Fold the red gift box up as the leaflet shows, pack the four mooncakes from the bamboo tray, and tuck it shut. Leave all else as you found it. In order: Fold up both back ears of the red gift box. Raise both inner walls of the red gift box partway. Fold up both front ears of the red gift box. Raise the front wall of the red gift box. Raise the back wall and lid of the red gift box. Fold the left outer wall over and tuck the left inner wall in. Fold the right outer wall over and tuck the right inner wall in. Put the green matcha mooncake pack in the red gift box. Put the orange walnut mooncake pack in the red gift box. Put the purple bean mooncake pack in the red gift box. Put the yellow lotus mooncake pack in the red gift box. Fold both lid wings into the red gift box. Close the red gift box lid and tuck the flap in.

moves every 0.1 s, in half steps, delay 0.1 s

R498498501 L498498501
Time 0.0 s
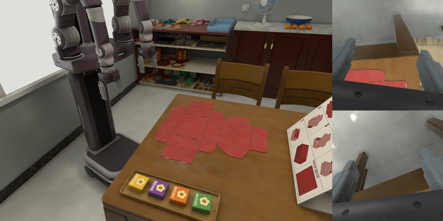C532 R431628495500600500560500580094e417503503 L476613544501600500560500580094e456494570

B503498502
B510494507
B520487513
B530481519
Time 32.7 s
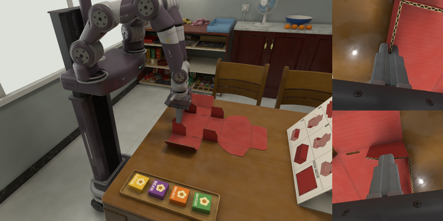C532 R516640450500600500407500537000e487520453 L519648484500600500593500464003e503525500

R584488468498500494500
R594498465498500494500 L498514501
R594498465497500493500
R594498465497498493500
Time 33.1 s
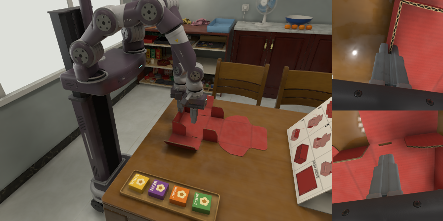C532 R536638442504600498407504537000e491526450 L519648484500600500593500464003e503525500

R594498465497498493500
R594500465497498493500
R590506466497498493500
R566530476
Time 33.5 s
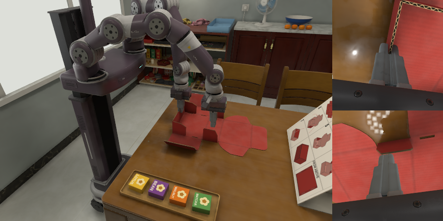C532 R553638436507600497407508536000e496534447 L519648484500600500593500464003e503525500

R539554484
R519562493499500496500
R508554499
R503532501
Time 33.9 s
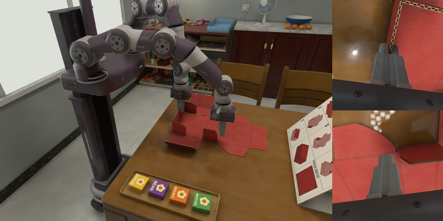C532 R561650432509600496407510536000e501552445 L519648484500600500593500464003e503525500

hold
hold
hold
R490500502502498499500
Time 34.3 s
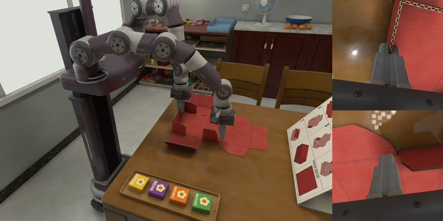C532 R561651433510599496407510536000e501554445 L519648484500600500593500464003e503525500

R484500504
R484498504
R488494503
R487486505
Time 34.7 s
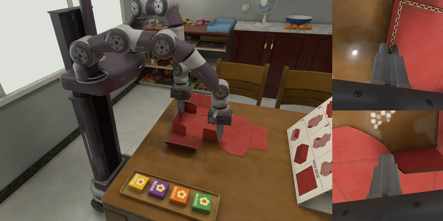C532 R559651433510599497407511535000e500550445 L519648484500600500593500464003e503525500

R483480507
R474474510
R468470511501500502500
R460470514503500507500
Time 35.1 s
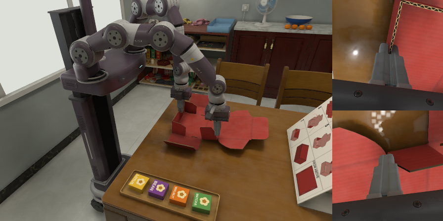C532 R555647434511599496407511535000e499544446 L519648484500600500593500464003e503525500

R455474518504500511500
R450480520505500513500
R450488520505500513500
R449496518505500513500
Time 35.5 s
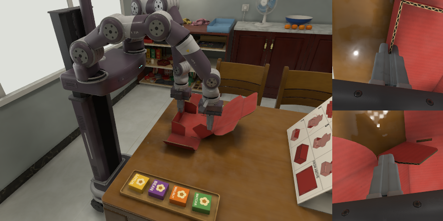C532 R547641438505600499407505535000e496536447 L519648484500600500593500463003e503525500

R449502518503500512512
R451504518503500512500
R452506519504500511540
R452504519
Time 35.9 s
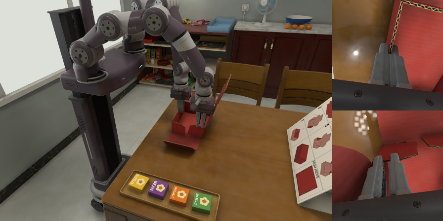C532 R535641442497600502406496535039e494531448 L519648484500600500593500463003e503525500

R454500519501500502529
R451500518
R455502516500500500506
R470504512499500498500
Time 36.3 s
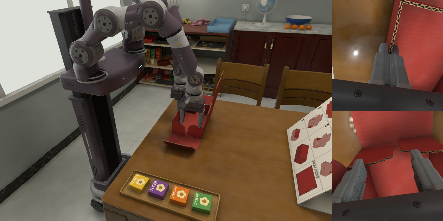C532 R527641445497600502406496535074e491527450 L519648484500600500593500463003e503525500

R485506506499500496500
R494510502499500496500
R498514501499500496500
hold
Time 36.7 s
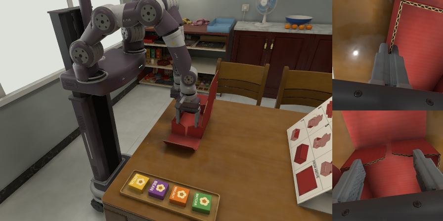C532 R524642447502600500406502535073e489525451 L519648484500600500593500463003e503525500

R500512500
R500510500501500502500
hold
hold
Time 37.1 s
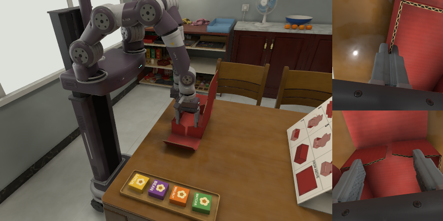C532 R524642447503600499406503535073e489524451 L519648484500600500593500463003e503525500

L501508502500498500512
L501502502500498500522
L501496502
L500482500500498500500
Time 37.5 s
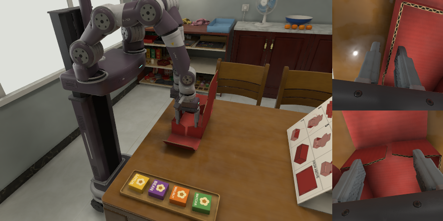C532 R524642447502600500406502535074e489524451 L519648484500600500593500464025e503525500

L500456500
L501436504500498500500
L515434522497488497500
L530444542493478494497
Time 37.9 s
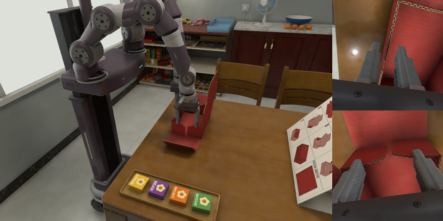C532 R524642447502600500406502535074e489524451 L519638485501600499594499466025e500518503

L540460557493470492500
L546474566494466490500
L546482566493464488500
L542486563491464489497
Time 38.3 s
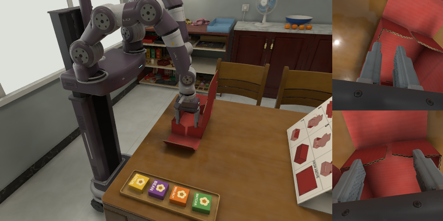C532 R524642447502600500406502535074e489524451 L528630497508599494599491488022e501510515

L537492554491464489500
L531500546491464489500
L528504543491464489500
L528506543491464489497
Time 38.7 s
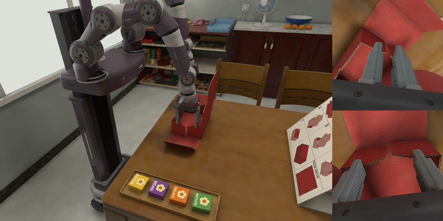C532 R524642447502600499406502535074e489524451 L536629509520598490597482519019e503508525

L528506543490466487500
L528506543488466487500
L527506541488464487500
L527506541488466487497
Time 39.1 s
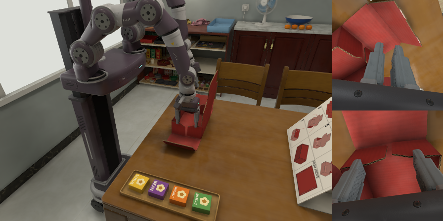C532 R524642447502600499406502535074e489524451 L542630518531594488586477545016e505510530

L527506541490466487500
L527506541490466487500
L526508539488466487500
L528510536488466486497
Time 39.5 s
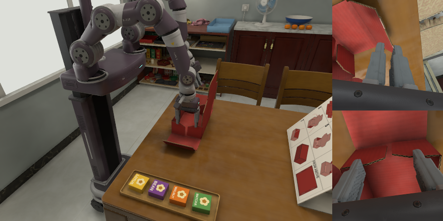C532 R524642447502600499406502535074e489524451 L547632525541591489572475564013e507512534

L526514533486468486500
L523520525483472490500
L519522516478476498500
L516522509470482506500
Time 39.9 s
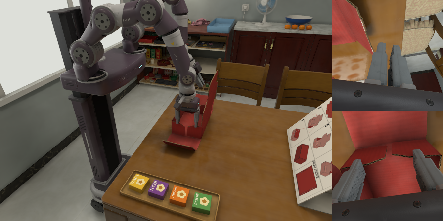C532 R524642447502600499406502535074e489524451 L552636532550586488554479582010e511517539

L514524503467486509500
L511528500466486512503
L509530496465486510503
L510530494465488510494
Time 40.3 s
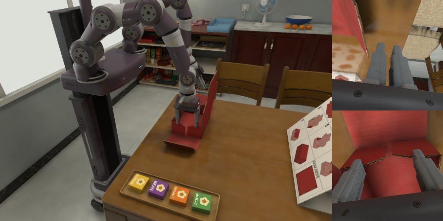C532 R524642447502600499406502535074e489524451 L555641532546585473544504589013e517523546

L510530492465490510500
L510532492464490508495
L506532489464490508500
L504530483468492506500
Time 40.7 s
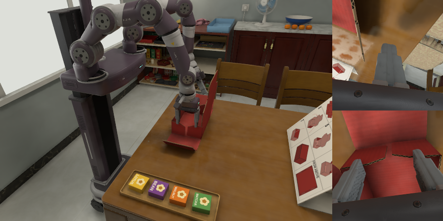C532 R524642447502600499406502535074e489524451 L558649531543578455536531588000e524533555

L494528468480494504500
L485524457
L487514467
L495504487
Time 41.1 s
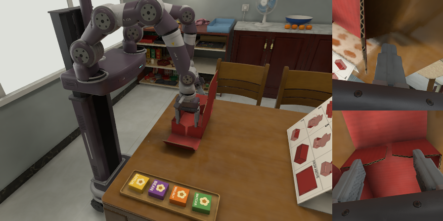C532 R524642447502600499406502535074e489524451 L556655524543573447532542585000e528544554

hold
Le519502505
hold
Le517502504
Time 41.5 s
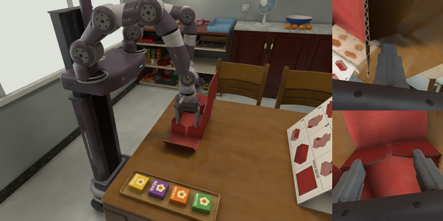C532 R524642447502600499406502535074e489524451 L556655524543573447532542585000e528544553

hold
Le512502504
hold
hold
L499500496
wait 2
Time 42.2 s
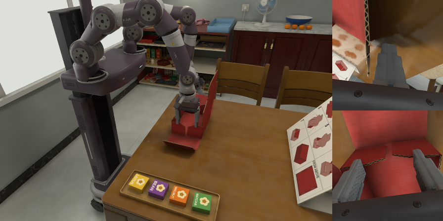C532 R524642447502600499406502535074e489524451 L556655523543573447532542585000e529544553

Le510502504
hold
hold
R499512498501500504500 L486502471500502500500
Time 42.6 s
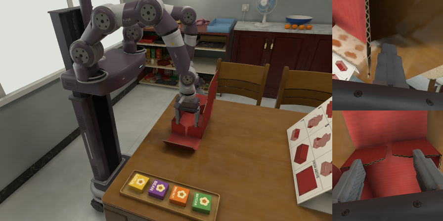C532 R524642447502600499406502535074e489524451 L556655523543573447532542585000e530544553

R499512498502500506500 L476504447
L482500455500502500500
L494494479
L496488491
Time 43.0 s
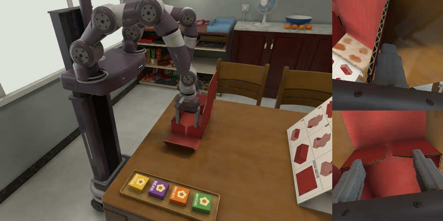C532 R524642447501600500406501535073e489525451 L553655516542573447533542584000e529544546

L497480493500500500510
L497472493498500501509
L496468489496500501512
L496466484493500503500
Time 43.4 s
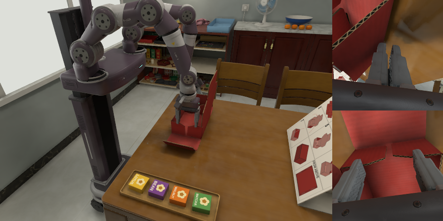C532 R524642447501600500406501535073e489525451 L552650515542573446533543584008e528539545

L494466481487500505515
L491466473485500506500
L488470464487500505503
L484474455486500503500
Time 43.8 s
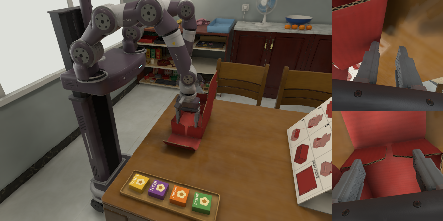C532 R524642447501600500406501535073e489525451 L551644511540570441531550581027e527535545

L482482449486502503504
L479488448
L479492448500500500508
L481498443513500495500
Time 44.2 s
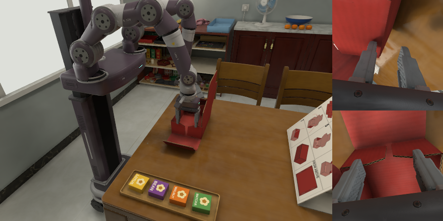C532 R524642447501600500406501535073e489525451 L547640500538566435530557576042e525532535

L487502441524500490500
L492508458532500487500
L497516482534500488496
L502520495536500488500
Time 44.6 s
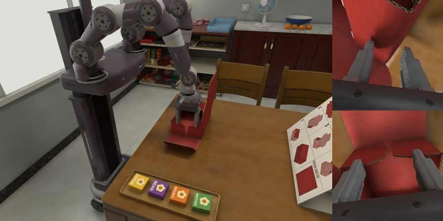C532 R524642447501600500406501535073e489525451 L544640491543573446533543584042e519530522

L504524499536500488494
L504526499535500486500
L506528500535500486505
L509528501534500488500
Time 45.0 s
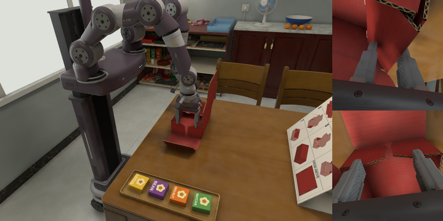C532 R524642447501600500406501535073e489525451 L545645490550579465536517592032e513530511

L509528501530500490506
L509528501528500489500
L507526501526500490486
L504518505519498493500
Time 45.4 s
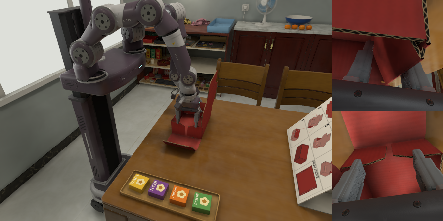C532 R524642447501600500406501535073e489525451 L547651489557580483537493592043e510536502

L504510509507498497479
L504506509
R502500499500500500500 L499500498
hold
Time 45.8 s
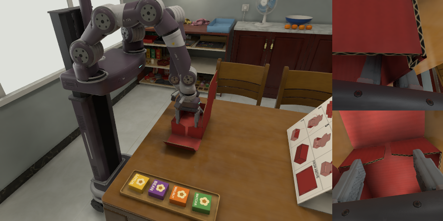C532 R524642447501600500406501535074e489525451 L548652490559580488537486592021e509538500

hold
L501500502504498499491
hold
hold
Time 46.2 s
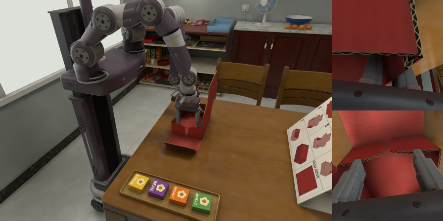C532 R524642446501600500406501535074e489524451 L548652490559580488537487592018e509537499

hold
L501500502504500499495
hold
hold
